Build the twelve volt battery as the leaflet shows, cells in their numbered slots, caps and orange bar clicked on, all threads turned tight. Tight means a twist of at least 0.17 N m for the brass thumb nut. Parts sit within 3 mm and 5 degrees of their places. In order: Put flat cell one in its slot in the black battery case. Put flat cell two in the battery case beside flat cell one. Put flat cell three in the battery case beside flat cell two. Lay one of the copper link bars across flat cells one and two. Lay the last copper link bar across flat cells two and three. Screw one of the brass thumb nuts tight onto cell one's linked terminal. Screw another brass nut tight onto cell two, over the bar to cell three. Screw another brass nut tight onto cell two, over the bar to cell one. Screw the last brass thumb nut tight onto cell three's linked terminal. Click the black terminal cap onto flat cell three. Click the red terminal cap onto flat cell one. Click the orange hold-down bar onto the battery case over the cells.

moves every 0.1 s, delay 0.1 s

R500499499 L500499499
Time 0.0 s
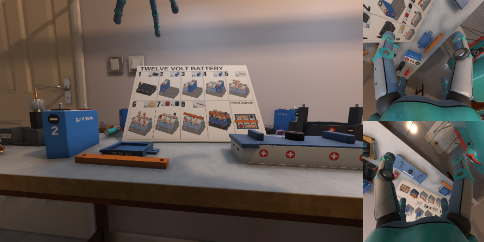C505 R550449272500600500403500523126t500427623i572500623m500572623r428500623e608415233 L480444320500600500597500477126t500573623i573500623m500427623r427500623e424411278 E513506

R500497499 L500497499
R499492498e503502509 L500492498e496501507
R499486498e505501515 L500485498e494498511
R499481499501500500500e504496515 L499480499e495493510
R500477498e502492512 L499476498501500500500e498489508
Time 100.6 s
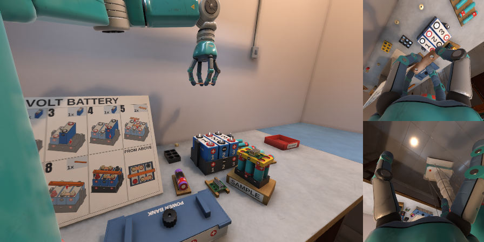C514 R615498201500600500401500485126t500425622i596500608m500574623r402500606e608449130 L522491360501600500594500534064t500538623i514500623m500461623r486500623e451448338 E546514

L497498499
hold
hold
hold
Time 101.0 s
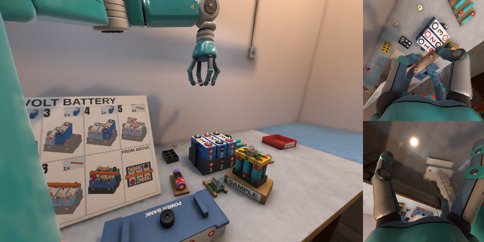C514 R615497202500600500401500485126t500425622i596500608m500574623r402500606e608448130 L521491360501600500594499534064t500538623i514500623m500461623r486500623e452448339 E546514

hold
hold
Rt500507501i479500513m500494500r524500515 L499504496 B500500500
Rt500515501i465500515m500486500r537500517 L499511494
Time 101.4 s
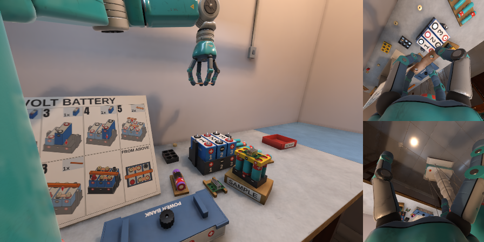C514 R615497202500600500401500485126t500425622i595500608m500574623r402500607e608448130 L521491360501600500594499534064t500538623i514500623m500461623r486500623e452448339 E546514

Rt500514501m500488500r533500513 L499526496
R498498498t500511500i478500505m500489500r522500505 L499537497
R497498496t500507500i485500501m500489500r515500501 L499547496i490499496m500511498r510499496
Rt500505500i487500500m500488500r513500500 L501554498
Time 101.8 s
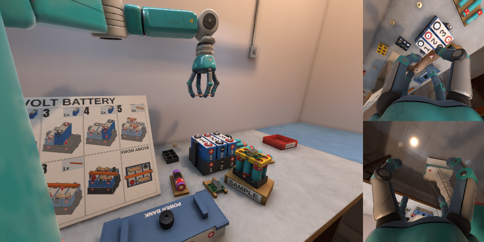C514 R615497202500600500401500485104t500442623i560500623m500559623r439500623e608448130 L521504358501600500594499534064t500538623i514500624m500461623r486500623e451451340 E546514

Rt500504500i488500500m500489500r512500500 L501553499
Rt500504500i495500500m500496500r505500500 L500544499
R499498499t500506500i495500500m500496500r505500500 L498530499
R499498500t500508500 L497518499
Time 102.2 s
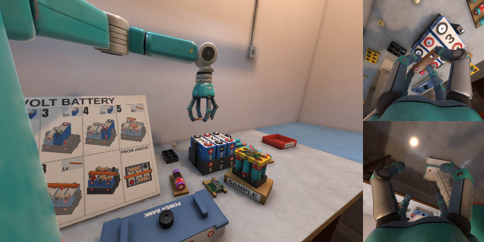C514 R615498201500600500401500485087t500447623i549500623m500548623r451500623e607448129 L521526358500600499594500534064t500538623i514500624m500461623r485500624e451461342 E546514

Rt500507500i483500498m500484498r517500498 L498508500
Rt500499500i499500500m500499500r502500500
Rt500504500i495500500m500495500r505500500
Rt500501500i506500501m500506501r494500501
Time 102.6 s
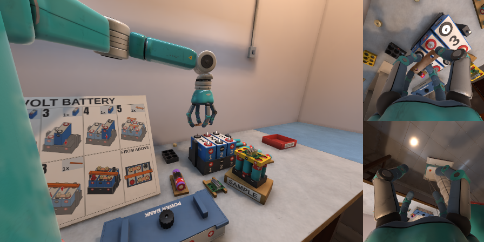C514 R615498202500600500401500485075t500453623i541500623m500541623r460500623e608448130 L521529358501600500594500534064t500538623i514500624m500461623r485500624e450463343 E546514

Rm500504500
L500498500
L500502500500500501500
L501509500500500502500
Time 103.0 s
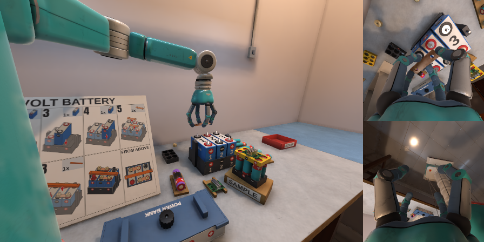C514 R615498202500600500401500485076t500455623i544500623m500545623r456500623e608448130 L521529358501600500594500534064t500538623i514500624m500461623r485500624e450463343 E546514

L502516500500500503500
L502519500e509506500
L501518499501501502500
L500513499
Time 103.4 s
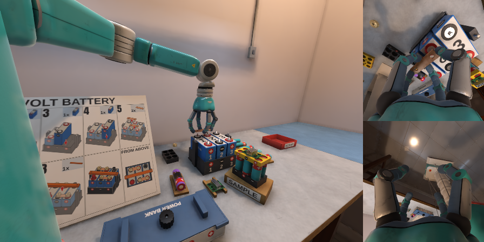C514 R615498202500600500401500485077t500455623i545500623m500545623r455500623e607448129 L522537358497600499594503534064t500538623i514500624m500461623r485500624e454465343 E546514

L500508499
Lt500492498i489500494m499512497r509499496
Lt500495500i493500497m500507499r508500497
Lt500496500i494500498
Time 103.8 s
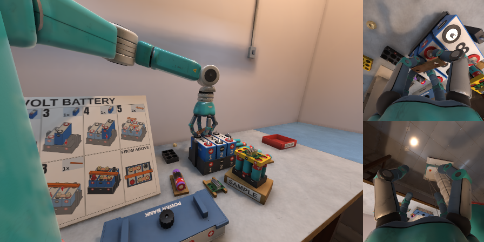C514 R615497202500600500401500485077t500455623i545500623m500545623r455500623e608448130 L522540358496600500594503534048t500532621i505500620m500471621r494500620e455467343 E546514

Lt500496500m500505500r507500498
Lt500507501i502500500m500495501r498500500
Li502500500m500495501r498500500
Li502500500r498500500
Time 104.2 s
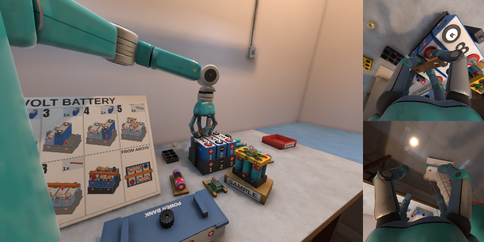C514 R615497202500600500401500485077t500455623i545500623m500545623r455500623e608448130 L522540358496600500594503534050t500533622i506500621m500469622r494500621e455467343 E546514

Lt500507501i502500500m500495501r498500500
Lt500507501i502500500m500495501r498500500
Li502500500r498500500
Lt500507500i502500500m500497500r498500500
